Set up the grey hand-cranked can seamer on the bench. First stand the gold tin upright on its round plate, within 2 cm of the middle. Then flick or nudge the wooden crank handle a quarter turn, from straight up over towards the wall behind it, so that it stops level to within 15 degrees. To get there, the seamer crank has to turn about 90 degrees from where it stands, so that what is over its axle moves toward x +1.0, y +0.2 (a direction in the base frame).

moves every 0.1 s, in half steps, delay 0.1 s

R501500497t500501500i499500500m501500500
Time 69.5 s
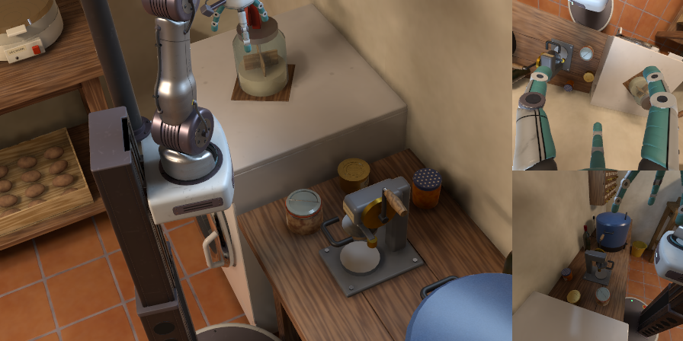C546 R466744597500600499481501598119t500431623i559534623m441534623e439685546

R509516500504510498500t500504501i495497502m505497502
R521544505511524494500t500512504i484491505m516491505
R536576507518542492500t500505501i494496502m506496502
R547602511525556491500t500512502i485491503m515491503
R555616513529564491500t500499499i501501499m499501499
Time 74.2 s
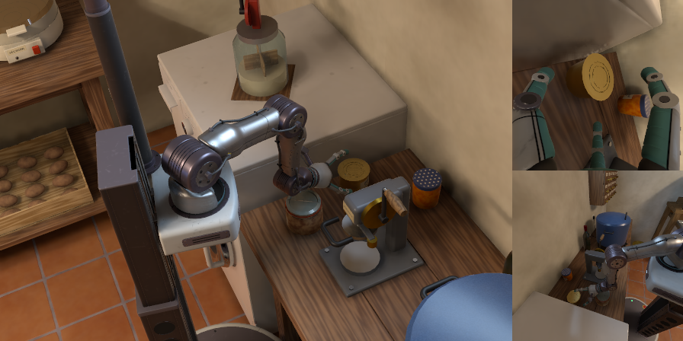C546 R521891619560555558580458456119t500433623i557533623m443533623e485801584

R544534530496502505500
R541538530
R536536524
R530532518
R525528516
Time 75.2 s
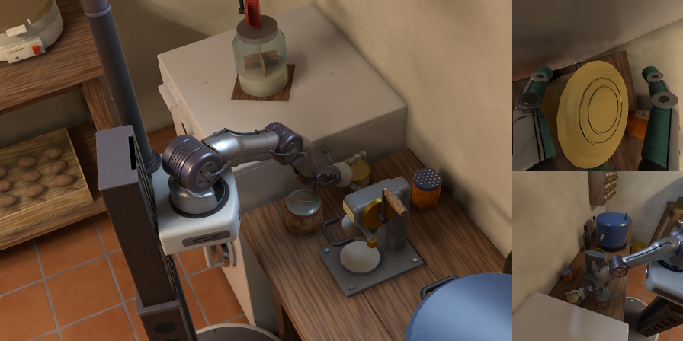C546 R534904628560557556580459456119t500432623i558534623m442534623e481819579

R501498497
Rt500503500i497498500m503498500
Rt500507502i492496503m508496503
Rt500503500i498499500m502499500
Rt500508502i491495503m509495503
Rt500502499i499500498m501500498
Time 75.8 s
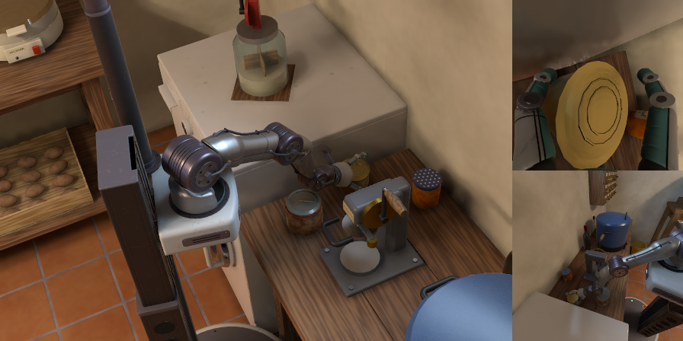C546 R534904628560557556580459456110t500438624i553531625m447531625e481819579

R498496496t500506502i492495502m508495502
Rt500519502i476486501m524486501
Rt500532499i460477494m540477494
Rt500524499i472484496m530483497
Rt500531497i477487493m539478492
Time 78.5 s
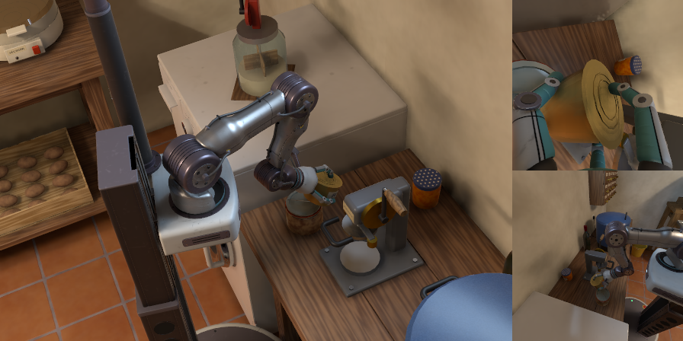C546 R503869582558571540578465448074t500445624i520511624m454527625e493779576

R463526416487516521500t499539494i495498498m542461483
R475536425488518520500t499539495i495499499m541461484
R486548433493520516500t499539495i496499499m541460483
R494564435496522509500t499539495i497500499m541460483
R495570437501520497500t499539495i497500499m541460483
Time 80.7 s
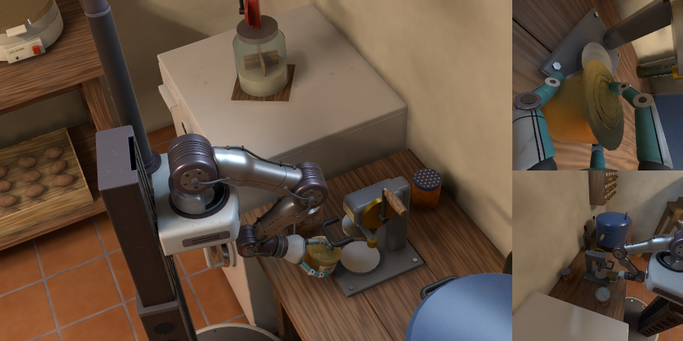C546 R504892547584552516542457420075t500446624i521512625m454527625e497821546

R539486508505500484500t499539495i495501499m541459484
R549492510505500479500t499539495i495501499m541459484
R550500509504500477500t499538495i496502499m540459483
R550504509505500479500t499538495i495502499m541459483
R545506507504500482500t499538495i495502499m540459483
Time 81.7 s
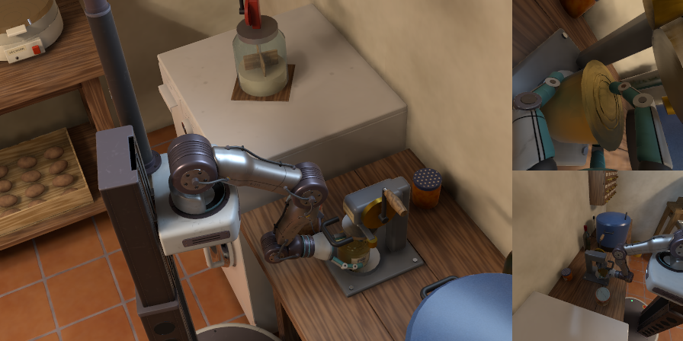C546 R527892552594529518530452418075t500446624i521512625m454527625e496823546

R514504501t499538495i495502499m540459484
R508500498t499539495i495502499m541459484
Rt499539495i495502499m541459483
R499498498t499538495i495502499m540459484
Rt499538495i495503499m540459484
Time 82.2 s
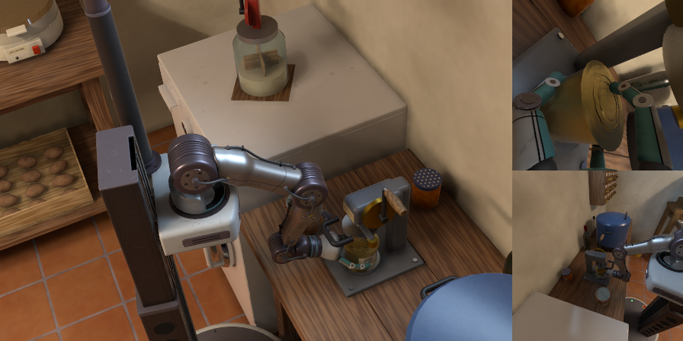C546 R530893553594528518530452418075t500446624i521512625m454527625e496823546

Rt499538495i495503499m540459484
Rt499539495i495503499m541459483
Rt499538495i495503499m541459483
R498496496t499538495i495503500m540459484
Rt499538495i495503500m540459484
Rt499538495i495503500m540459484
Rt499538495i494503499m540459484
Rt499538495i494503499m540459484
R499500498t499538495i494503499m540459484
R499504498t499538495i495504499m541459483
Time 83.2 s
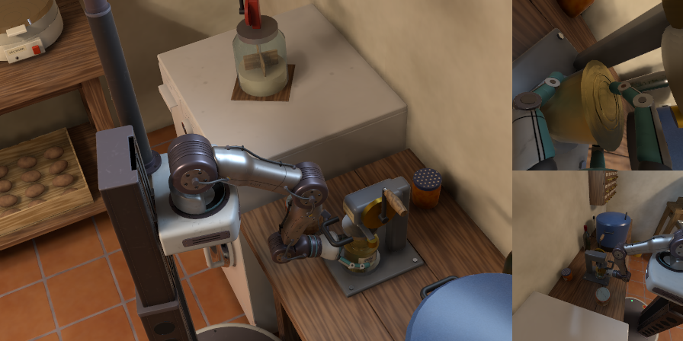C546 R530893552594528518530452418075t500446624i521512625m454527625e496823546

Rt499520501i497502500m525477497
R498502496t500501500i499500500m500500501
Rt500498500i502501500m498501500
Rt500496500i503502500m496502501
Rt500492499i514508498m492505500
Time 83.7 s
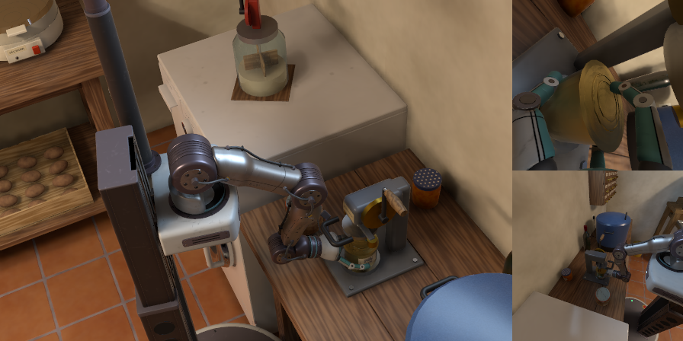C546 R529894552594528518530452418080t500443623i523513625m451528625e496823546

R499500498t500483498i533519497m490506499
Rt500489499i535520497m493504498
Rt500495500i526515498
Rt500502501m499501499
hold
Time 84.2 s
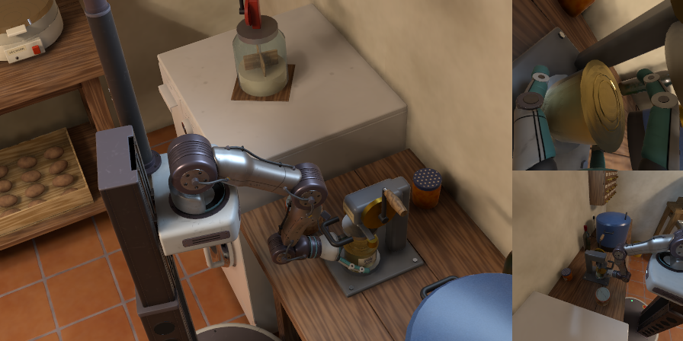C546 R529894552594528518530452418119t500430623i559534623m442534624e496824546

hold
Rt500501500
R491500496
R475500491
R454498487498500505500
R433496482498500513500i499500500
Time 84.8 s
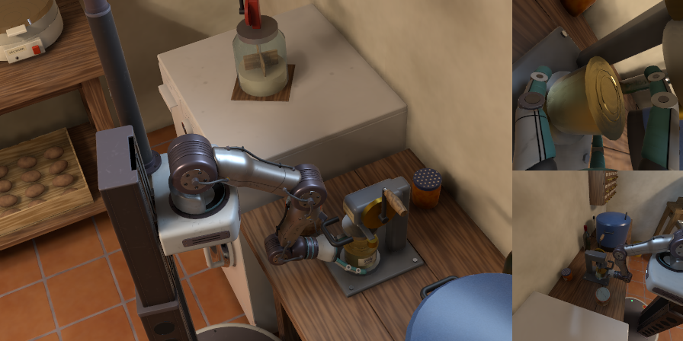C546 R524894551594530518531452418119t500431623i560535623m441534623e495825546

R421494482497500520500t500511500i489494500m510494500
R416494480497500527500t500512500
R417492482495500532500t500511500i490494500m509495500
R421488482494500535500t500507500i490494500m508495499
R436488471495506532500t500506500i490494500m509495500
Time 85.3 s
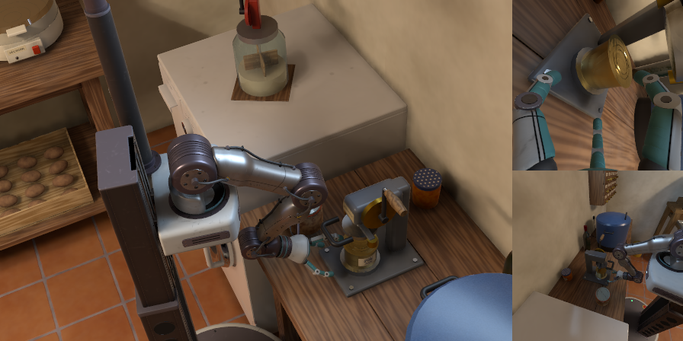C546 R501892547582556515543459420094t500445623i546526623m454527623e496822546

R458492452497516527500t500505500i490494500m509495500
R482492434497526520500t500506500i490494500m510494500
R502486426499532514500t500507500i490494500m510494500
R519476419499534514500t500508500i490494500m510494500
R533464415500534516500t500508500i490494500m510494500
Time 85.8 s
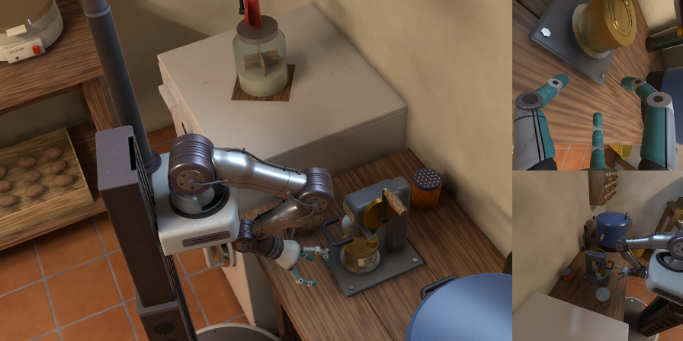C546 R499889531574568497530463412068t500454624i532519623m467519623e502814531

R544452419502532515500t500508500i490494500m511494500
R552440424503526514500t500508500i489494500m511494500
R554428432502520512500t500512500i489494500m511494500
R549416443502516508500t500512500i489494500m511493500
R545408461t500513500i493496500m510494500
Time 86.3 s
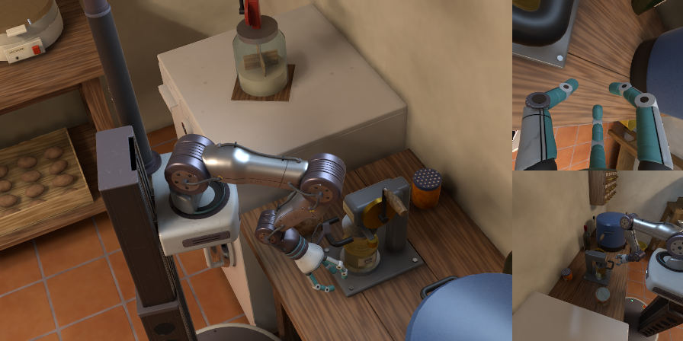C546 R511873513563576483514468406036t500469624i518510624m481511624e504780515

R543402483499502498500t500513500i495497500m506497500
R544400501498494496500t500513499i496498499m504498499
R544402517499490494500t500505498i492495497m508496496
R545404528498488492500t500513493i481489488m519489488
R543404533499486489500t500503499i496498498m504498498
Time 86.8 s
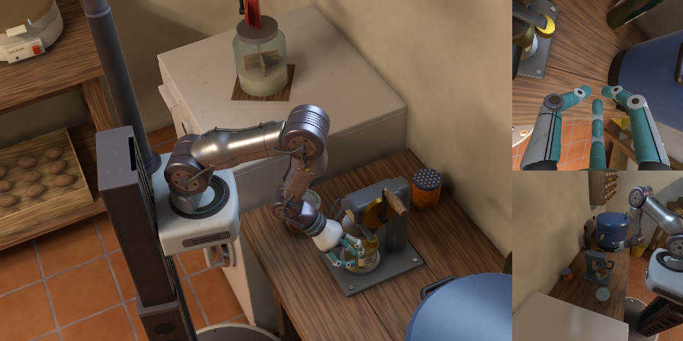C546 R523847514566574485517466407007t500485621i507504620m493504620e495748520

R541404537498486488500t500510496i491495494m509495494
R537404539498486485500t500513494i485492488m515491488
R532416537498488485500t500497503i506504504m493504504
R524434530500490488500t500494503i503502502m496502502
R515458519500494491500t500494504i508504504m492505504
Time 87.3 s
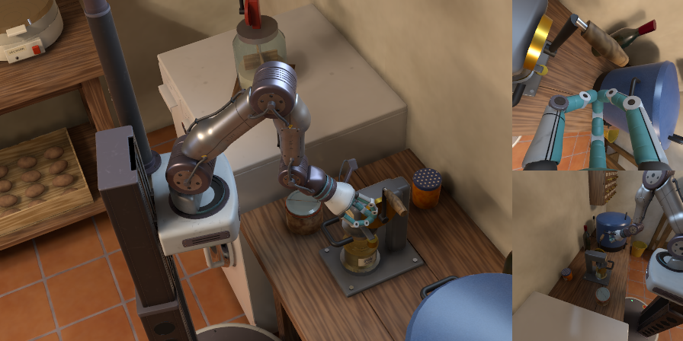C546 R533825523575566492523462410005t500489621i507504621m493504621e481730529

R507482508500496496500t500497502
Ri504502502m497502502
hold
hold
hold
R511500503500498496500
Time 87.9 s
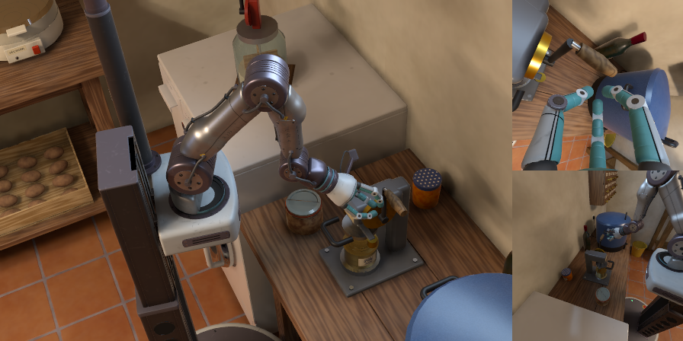C546 R534823525576564493524462411014t500486623i512507623m488507623e480729530

R525500509500496491500
R538502515500494488500
R547504520500494488500
R555504522500492496500
R561506523500492504500
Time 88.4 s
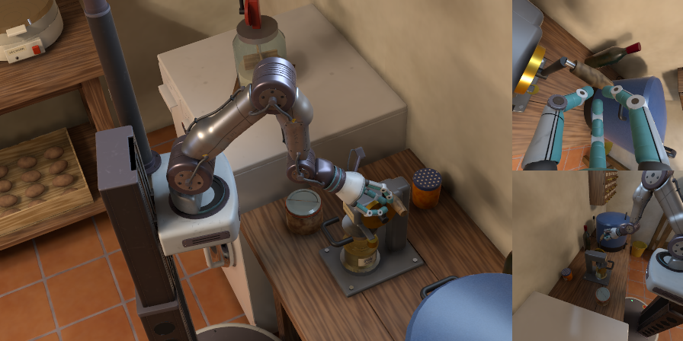C546 R542823528581558496524459412014t500487623i512507623m488507623e485733532

R564514524501494511500
R562522525502494515500
R558530523500494516500
R554538523500494516500t500498501
R547546520500496516500
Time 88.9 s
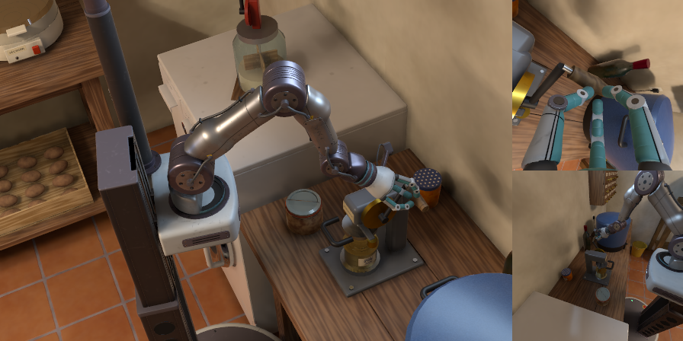C546 R558829534574567500534463414014t500487623i512507623m488507623e491740535

R541550516501496513500
R532552512501498513500
R524552510501498513500t500499500
R515548506500498512500
R508542502500498509500
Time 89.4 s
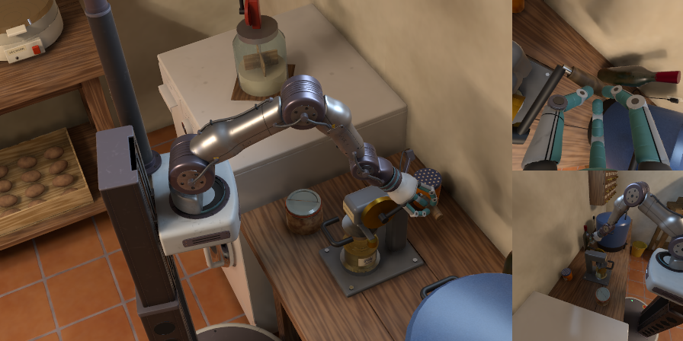C546 R567843538564576502541468414014t500486623i512507623m488507623e499752536

R504532500499500507500
R502520499500500504500
R499510498
hold
hold
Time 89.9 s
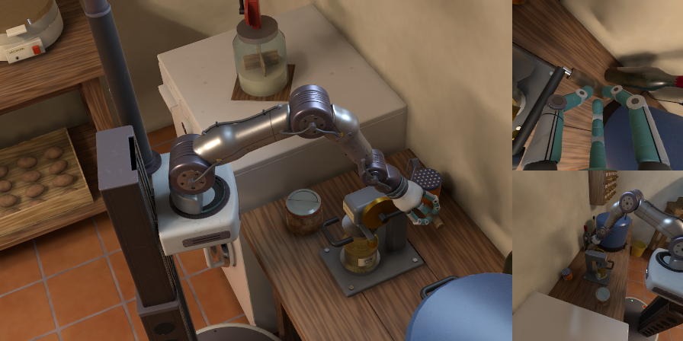C546 R568849539561579502542470415014t500486623i512507623m488507623e501756537

hold
R496482497
R491466496
R482446492
R475432488500502500500t500495500i505503500m495503500
R465424483501504497500t500483500i515509500m484509500
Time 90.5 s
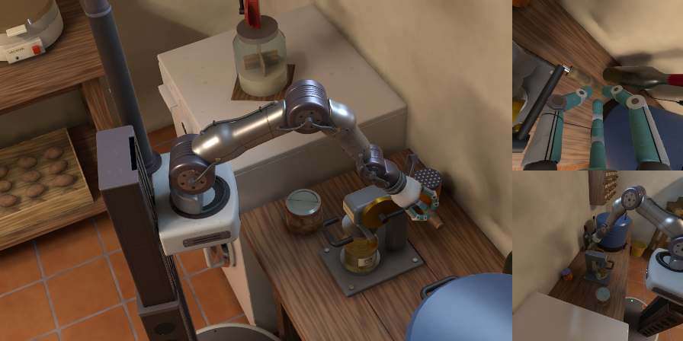C546 R566841538561579502542469415015t500485623i512507623m488507623e496747536

R452422476500504496500t500472500i525514500m474515500
R442420473501506493500t500464500i532518500m468519500
R439422472501506493500t500462499i535520499m465520499
R448438476499504494500t500472499i527515499m474515499
R463456482500504496500
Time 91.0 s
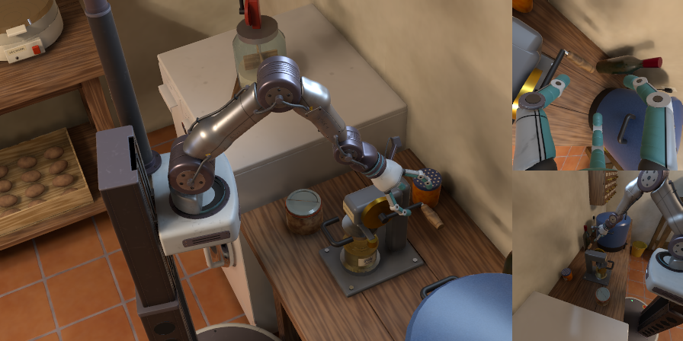C546 R553821533565576499537467413102t500441624i549528625m451528625e481730533

R482476487
hold
hold
R501500497
hold
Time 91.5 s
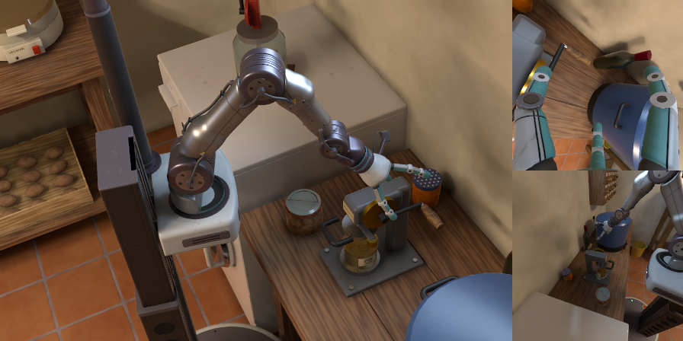C546 R550817531566575498535467412119t500431623i560535623m441534623e478727533

hold
hold
hold
hold
hold
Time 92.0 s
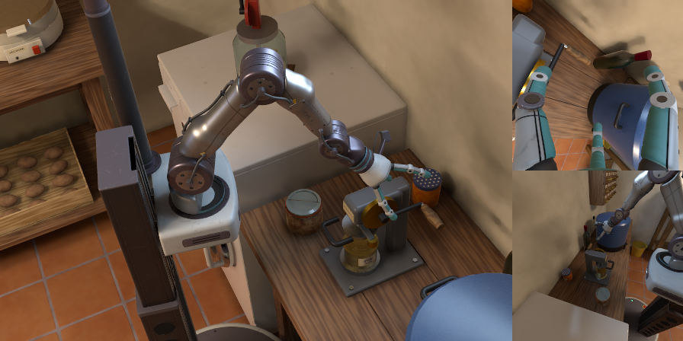C546 R550817531566575498535467412119t500431623i560535623m441534623e478727533

hold
hold
hold
hold
hold
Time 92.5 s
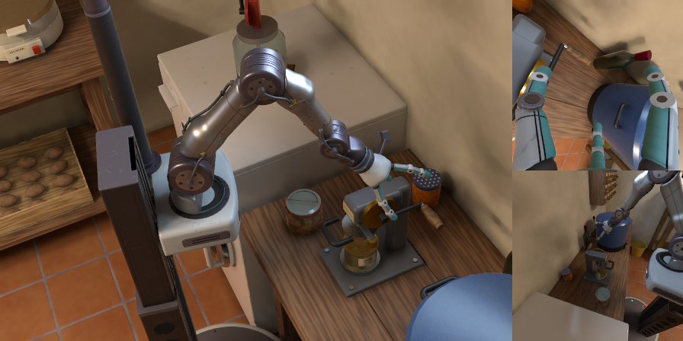C546 R550817531566575498535467412119t500431623i560535623m441534623e478727533

done
